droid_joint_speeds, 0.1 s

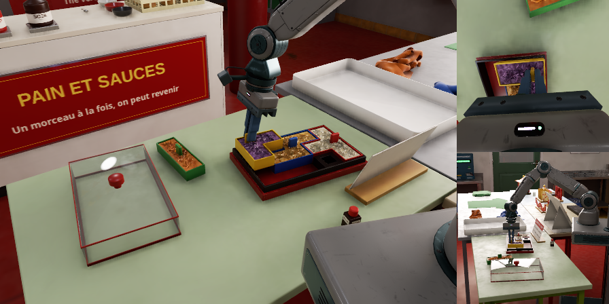R joints 10 55 39 97 -34 40 -60, 570 198 84, -3 17 -99, 98 22 0, 7. Torso joints 582. Base. Camera -152 379 536, 82 -14 -56, -19 -98 -2

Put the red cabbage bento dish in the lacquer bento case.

[-0.04, 0.10, -0.08, -0.01, -0.05, -0.10, 0.02, 1.00, 0.000, 0.000, 0.000, 0.00]
